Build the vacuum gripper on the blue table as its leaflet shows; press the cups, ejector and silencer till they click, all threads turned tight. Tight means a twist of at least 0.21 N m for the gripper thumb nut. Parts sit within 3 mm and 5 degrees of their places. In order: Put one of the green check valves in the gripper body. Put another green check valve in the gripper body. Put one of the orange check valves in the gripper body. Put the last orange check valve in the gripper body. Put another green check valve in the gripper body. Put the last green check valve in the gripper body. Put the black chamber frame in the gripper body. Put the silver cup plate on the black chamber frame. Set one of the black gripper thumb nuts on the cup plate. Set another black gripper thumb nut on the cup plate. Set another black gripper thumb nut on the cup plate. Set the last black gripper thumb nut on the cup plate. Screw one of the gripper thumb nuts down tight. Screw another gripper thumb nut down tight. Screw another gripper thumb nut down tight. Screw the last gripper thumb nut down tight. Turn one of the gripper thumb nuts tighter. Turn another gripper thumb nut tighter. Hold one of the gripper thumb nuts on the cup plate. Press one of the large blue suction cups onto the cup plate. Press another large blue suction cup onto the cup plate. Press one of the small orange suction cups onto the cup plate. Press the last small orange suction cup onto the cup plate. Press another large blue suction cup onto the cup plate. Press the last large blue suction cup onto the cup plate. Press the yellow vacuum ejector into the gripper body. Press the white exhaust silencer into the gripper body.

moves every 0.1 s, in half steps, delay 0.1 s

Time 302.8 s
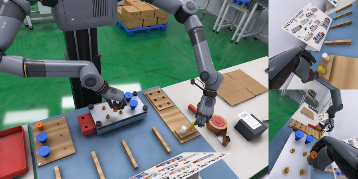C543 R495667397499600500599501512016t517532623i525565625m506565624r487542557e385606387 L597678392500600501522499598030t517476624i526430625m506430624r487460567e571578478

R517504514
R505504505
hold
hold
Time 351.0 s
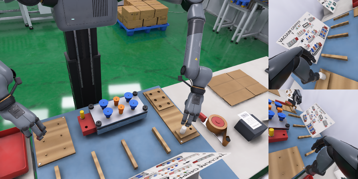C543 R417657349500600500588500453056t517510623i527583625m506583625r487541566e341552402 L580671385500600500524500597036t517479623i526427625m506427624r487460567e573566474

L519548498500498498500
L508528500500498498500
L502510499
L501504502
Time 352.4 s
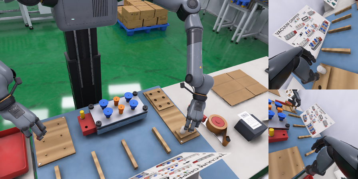C543 R417657349500600500588500453056t517510623i527583625m506583625r487541566e341552402 L582682385500600500523500597036t517479623i526427625m506427624r487460567e571575472

L489536502500498500500t500497500i500504500m500502500e491518486
L494524501t500495500i499506500m500505500
L498508500t500495500
Lt500496500i499506500m500505500
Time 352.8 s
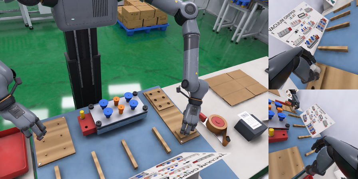C543 R417657349500600500588500453056t517510623i527583625m506583625r487541566e341552402 L580688385500600500522500598029t517476623i526431625m506430624r487460567e569578470

Lt500496500i499506500m500505500
Lt500496500i499506500m500505500
Li499506500m500505500
Lt500501500i499507500m500501500
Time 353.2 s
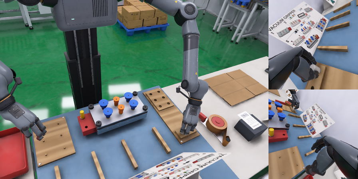C543 R417657349500600500588500453056t517510623i527583625m506583625r487541566e341552402 L580688386500600500522500598019t517473624i525437625m506435625r487460567e569578470

Lt501491498i500505498m500504498
Lt503473490i499513494m500511494r500500498
Lt504464485i499515493m500515493r500500497
Lt504467486
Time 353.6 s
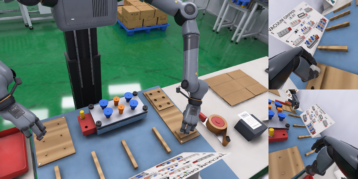C543 R417657349500600500588500453056t517510623i527583625m506583625r487541566e341552402 L580688386500600500522500598015t517471623i525440624m506437624r487460566e569578470

Lt504468486i499517493m500515493r500500497
L500498500t505467486m500516493r500500497
L500484500t505466485m500517492
L500462500i499518492r500500497
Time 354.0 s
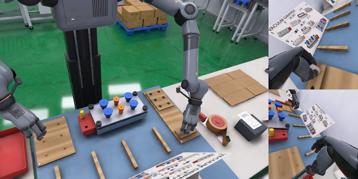C543 R417657349500600500588500453056t517510623i527583625m506583625r487541566e341552402 L580688386500600500522500598014t516470623i525440624m506437624r487460562e570577470

L494428499t505465484i498519492m500518492
L484404498500502500500t505464483r500500497
L459404499500504500500t506462481i498520491m500519491r500499498e512400501
L438416500502506500500t507458478i498523490m500521489r500499498
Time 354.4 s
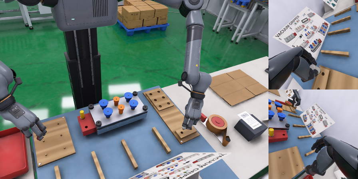C543 R417657349500600500588501453056t517510623i527583625m506583625r487541566e341552402 L578672385501600500523500597014t516469623i525440624m506437624r487460559e573560472

Re500500498 L431438498501506502500t507458477m500522488e501438504
L435464497501504502500i498523489r500499499e507496532
L440482501500504502500
L448484502500504502500
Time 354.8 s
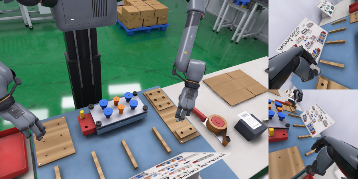C543 R417657349500600500588500453056t517510623i527583625m506583625r487541566e341552402 L564660385500600501527499596014t516469623i525440625m506437624r487458557e574554476

L443484499500506500500
L413486496500508500500
L382488493500510500500
L370492494498510500500
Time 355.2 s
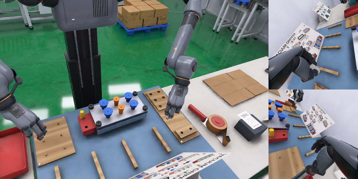C543 R417657349500600500588501453056t517510623i527583625m506583625r487541566e341552402 L548657385500600501531499595014t516469623i525440624m506437624r487458557e574560478

L370496494498510501500
L371500497500510502500
L371500497500512502500e485544460
L369502496500512500500e479546450
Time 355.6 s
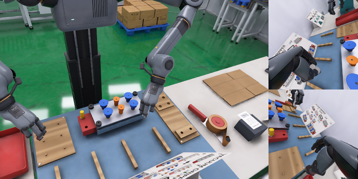C543 R417657349500600500588500453056t517510623i527583625m506583625r487541566e341552402 L520656383500600500539500592014t516469623i525440624m506437624r487458557e572570473

L368500494500512500500e472548442
L368500494500510502500e467546439
L370500494500510502500e460544435
L371502497500512500500
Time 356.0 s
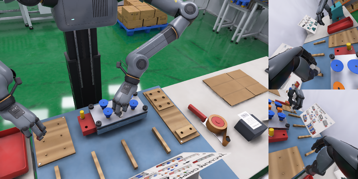C543 R417657349500600500588500453056t517510623i527583625m506583625r487541566e341552402 L492656382499600500546500589014t516469623i525440624m506437624r487458557e565580459

L373508497498512500500
L386528496498510500500
L402550496500508500500
L435560497
